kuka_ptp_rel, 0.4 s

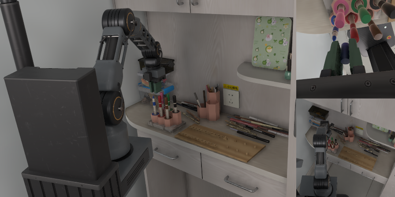R joints -2 35 93 0 52 25, 558 21 184, 0 -1 -100, -39 -92 1, 15. Torso joints 503. Base. Camera -865 -592 776, 84 39 -38, 37 -92 -11

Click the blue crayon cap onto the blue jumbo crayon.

PTP_REL {A1 -1.89, A2 1.94, A3 -2.24, A4 -0.02, A5 0.32, A6 1.89}
GRIP(0.0)
